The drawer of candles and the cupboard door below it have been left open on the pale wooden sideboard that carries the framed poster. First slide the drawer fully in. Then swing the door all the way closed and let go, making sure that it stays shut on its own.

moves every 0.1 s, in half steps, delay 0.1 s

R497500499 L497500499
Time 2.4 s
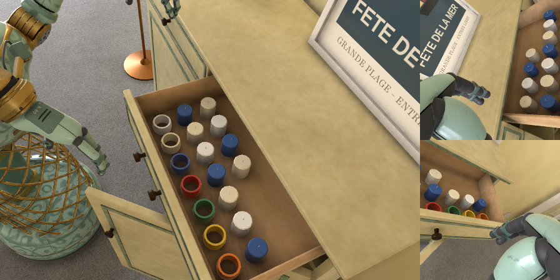C555 R452618323500600500594500466081t513490603i518589604m503590605e381594314 L474607408500600500406500534081t513510603i518411604m503411605e429599450

R497502502499496498500
R497504507501490497500
R496508512500484496500
R494512518498476492500
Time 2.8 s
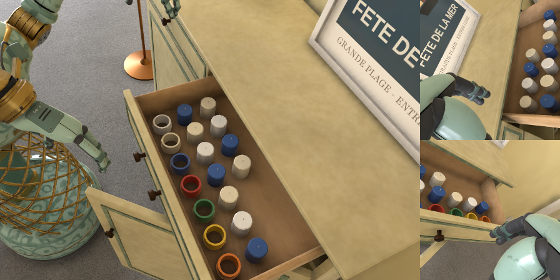C555 R452619325502600500596498472081t513490603i518589604m503590605e380594312 L474607408500600500406500534081t513510603i518411604m503411605e429599450

R493514523498470489500
R493516523500466488500
R493518523500466488500
R492518526502468487500
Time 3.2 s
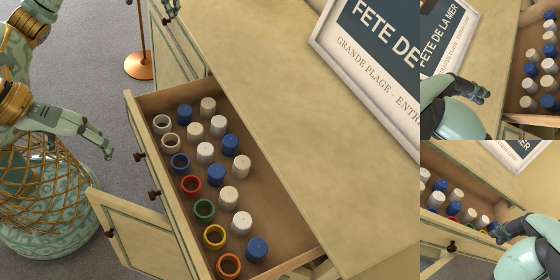C555 R452622330510599500599490497081t513490603i518589604m503590605e376597306 L474607408500600500406500534081t513510603i518411604m503411605e429599450

R492518526503468486500
R492518526504468483500
R493518528504470483500
R493520528506470482500
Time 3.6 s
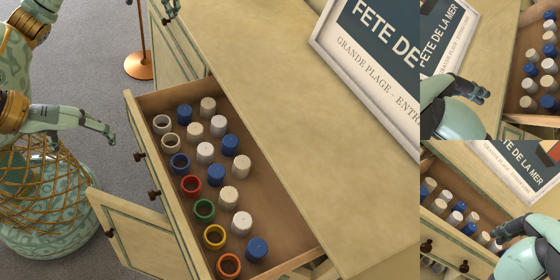C555 R451626336521598506595478520081t513490603i518589604m503590605e373602301 L474607408500600500406500534081t513510603i518411604m503411605e429599450

R493520528508472479500e495536468
R493520528510474478500e496538470
R492522529510474478500
R492524529511476477500
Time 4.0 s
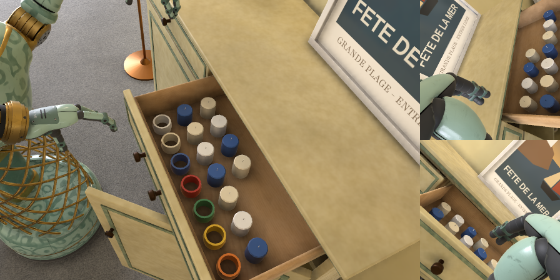C555 R450631343535592518584461537081t513490603i518589604m503590605e371609294 L474607408500600500406500534081t513510603i518411604m503411605e429600450

R493524530513480476500
R492524533515482474500
R492526533515484474500e504532483
R491528536515486474500e516550481
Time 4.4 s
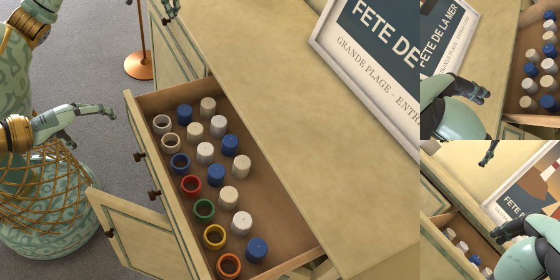C555 R449636350549581533569441543081t513490603i518589604m503590605e370616290 L474607408500600500406500534081t513510603i518411604m503411605e429599450

R491530539516488476500
R491530539515492474500
R492524533513496476500
R494518525510498482500
